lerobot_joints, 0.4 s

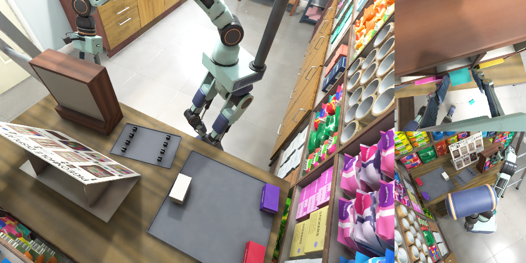R joints 25 41 7 77 18 52 -67, 662 -141 1027, 30 23 -93, 60 -80 -1, 67. Torso joints 397. Base. Camera 669 684 1656, -35 -46 -82, -85 52 7
{"j1.pos": 25.0, "j2.pos": 41.2, "j3.pos": 7.0, "j4.pos": 77.1, "j5.pos": 18.1, "j6.pos": 51.5, "j7.pos": -66.8, "grip.pos": 49, "t1.pos": 396.7, "forward.pos": 0.0, "left.pos": 0.0, "turn_left.pos": 0.0}

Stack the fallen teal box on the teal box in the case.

{"j1.pos": 24.4, "j2.pos": 34.9, "j3.pos": 3.6, "j4.pos": 78.8, "j5.pos": 14.6, "j6.pos": 58.4, "j7.pos": -61.5, "grip.pos": 49, "t1.pos": 396.6, "forward.pos": 0.0, "left.pos": -0.1, "turn_left.pos": 0.0}
